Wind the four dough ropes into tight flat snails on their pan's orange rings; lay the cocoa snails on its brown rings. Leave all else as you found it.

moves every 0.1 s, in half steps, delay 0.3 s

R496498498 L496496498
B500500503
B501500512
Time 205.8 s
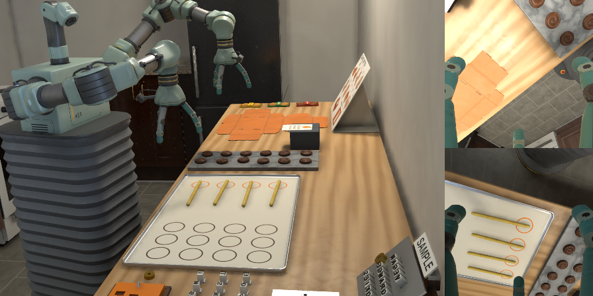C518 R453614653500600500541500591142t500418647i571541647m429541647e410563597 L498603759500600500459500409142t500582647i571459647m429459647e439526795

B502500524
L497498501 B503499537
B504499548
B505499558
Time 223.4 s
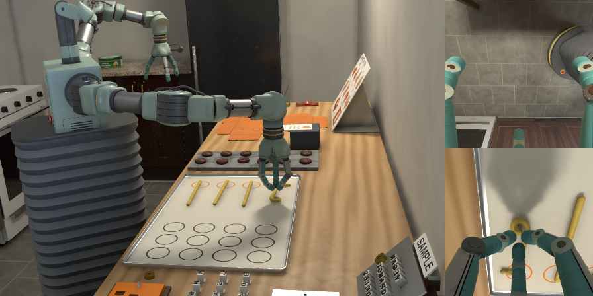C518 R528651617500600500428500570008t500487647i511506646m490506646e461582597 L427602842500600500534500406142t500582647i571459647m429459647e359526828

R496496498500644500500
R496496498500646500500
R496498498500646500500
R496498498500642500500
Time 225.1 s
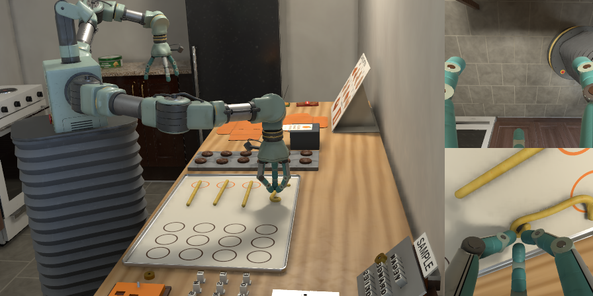C518 R528653617500600500593500538008t500487647i511506646m490506646e460587596 L427602842500600500534500406142t500582647i571459647m429459647e359526828

R499512502500482500500
R498504504500458500500
R501498507500422500500
R502496510500392500500t500501500
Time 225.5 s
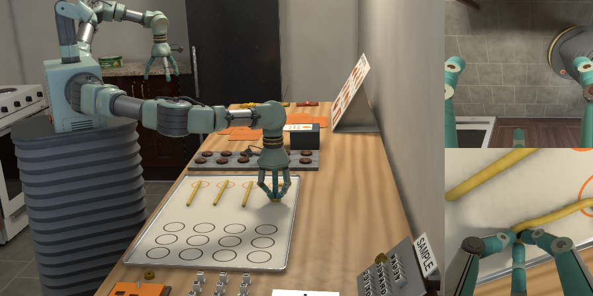C518 R528658617500600500592500538008t500487647i511506646m490506646e460589597 L427602842500600500534500406142t500582647i571459647m429459647e359526828

R506496514500372500500
R508498515500362500500
R511498517501358498500e519484523
R513498518501356498500e520486526
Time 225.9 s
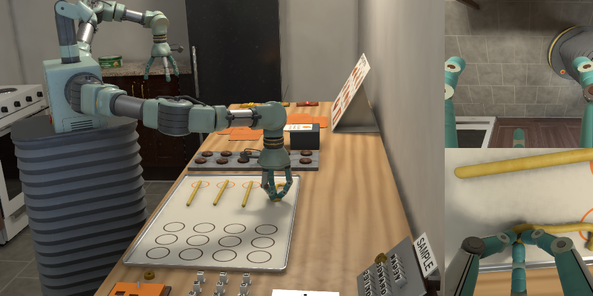C518 R528658618500600500567500574008t500488647i511506646m490506646e461589598 L427602842500600500534500406142t500582647i571459647m429459647e359526828

R512496520500358500500
R512496520500358500500t500499500
R510496521500358500500
R507498522500358500500
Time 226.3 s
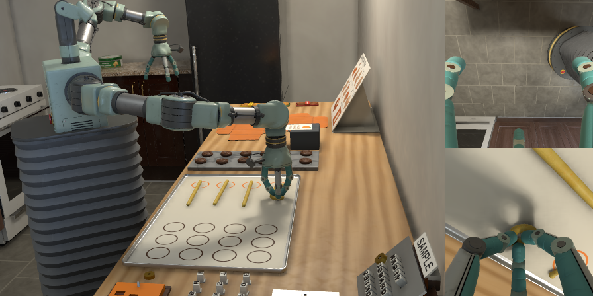C518 R530658621500600500494500600007t500488647i511506646m490506646e463587600 L427602842500600500534500406142t500582647i571459647m429459647e359526828

R504498522500356500500
R503496524501356498500
R503496521501356498500
R503498521501358498500
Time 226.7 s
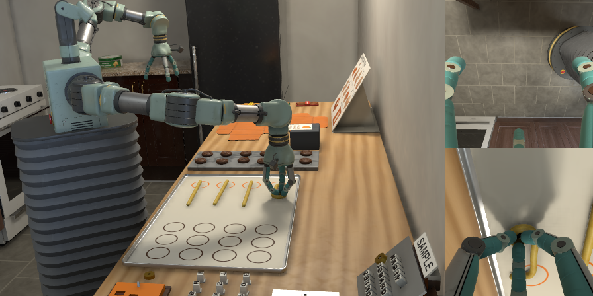C518 R532658624500600500424500565008t500488647i511506646m490506646e465585604 L427602842500600500534500406142t500582647i571459647m429459647e359526828

R503498521500358500500
R503498521500358500500
R503496521500358500500
R503496521500358500500
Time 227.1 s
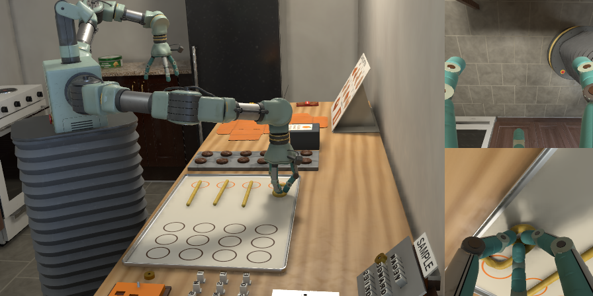C518 R533658628500600500401500489008t500487647i511506646m490506646e467584606 L427602842500600500534500406142t500582647i571459647m429459647e359526828

R503496521500358500500
R503498521501356498500
R501498521501356498500
R501496521501356498500
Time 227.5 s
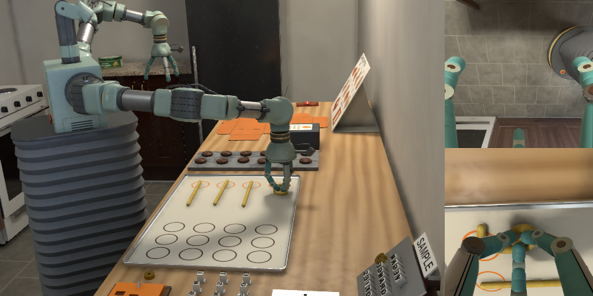C518 R534658631500600500439500421008t500487647i511506646m490506646e468583609 L427602842500600500534500406142t500582647i571459647m429459647e359526828

R501496521500358500500
R502496519500358500500
R500498518500358500500
R498498517500364500500
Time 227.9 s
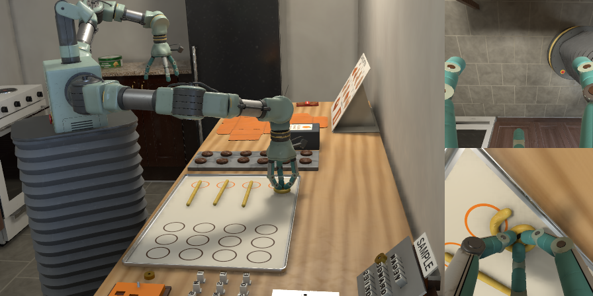C518 R535658635500600500516500401008t500487647i511506646m490506646e470582611 L427602842500600500534500406142t500582647i571459647m429459647e359526828

R495498513500384500500
R496496512500412500500
R496488507500448500500
R496482503500478500500
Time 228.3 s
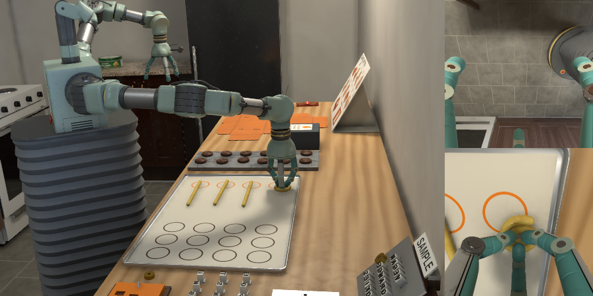C518 R535658638500600500581500442008t500487647i511506646m490506646e471581613 L427602842500600500534500406142t500582647i571459647m429459647e359526828

R497476501500508500500
R496474500500534500500
R496474500500568500500
R495474502500600500500
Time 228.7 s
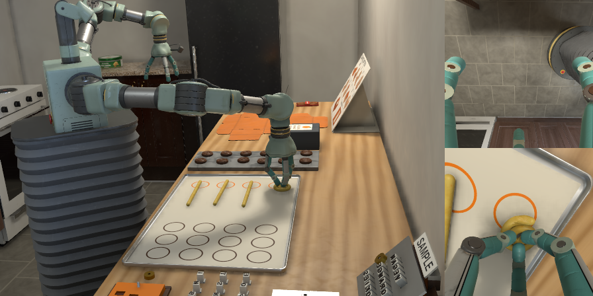C518 R535656639500600500595500469008t500487647i511506646m490506646e471580614 L427602842500600500534500406142t500582647i571459647m429459647e359526828

R495478502500622500500
R494482504500632500500
R494490504500634500500
R494494504500634500500
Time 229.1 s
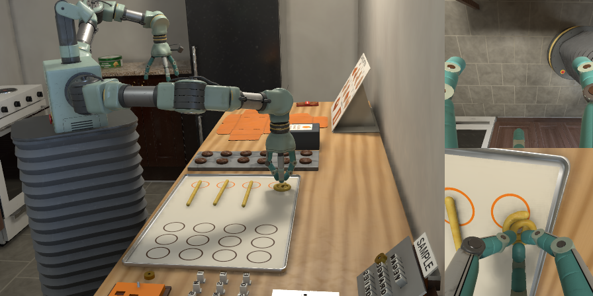C518 R535653639500600500576500435008t500487647i511506646m490506646e471579613 L427602842500600500534500406142t500582647i571459647m429459647e359526828

R495498502500634500500
R494496504500636500500
R495498502500636500500
R494496504500636500500
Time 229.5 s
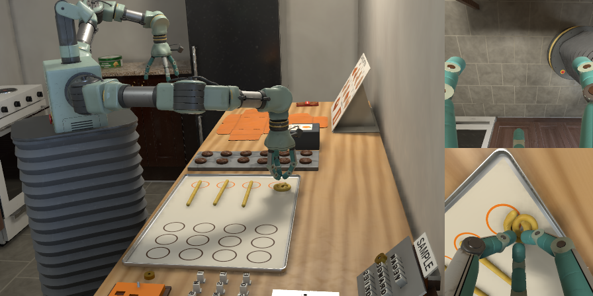C518 R534651640500600500510500401008t500487647i511506646m490506646e470579612 L427602842500600500534500406142t500582647i571459647m429459647e359526828

R495498502500634500500
R494496504500630500500
R495498502500612500500
R496498503500590500500
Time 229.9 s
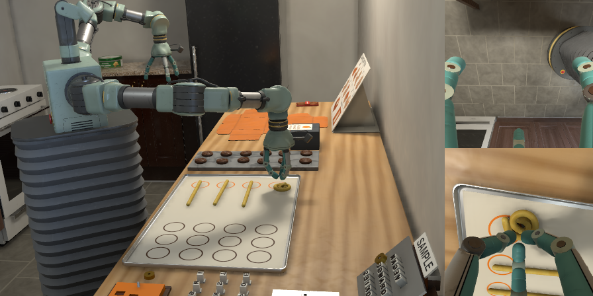C518 R534651641500600500438500421008t500487647i511506646m490506646e470580612 L427602842500600500534500406142t500582647i571459647m429459647e359526828

R497498501500556500500
hold
hold
hold
